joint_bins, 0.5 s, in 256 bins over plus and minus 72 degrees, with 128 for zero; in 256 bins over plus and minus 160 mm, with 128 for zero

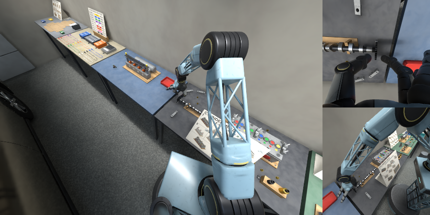R joints -24 50 3 91 -12 36 -33, 742 321 122, 10 -3 -99, 36 93 0, 25, tips 0 -25 176, 30 124 157, 0 23 178, -30 124 158. Torso joints 637. Base. Camera 8 229 937, 54 20 -82, 35 -94 0

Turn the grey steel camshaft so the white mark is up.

115 129 116 136 116 112 145 44 128 128 128 128 128 128 128 128 128 128 128 128 128 128 128 128
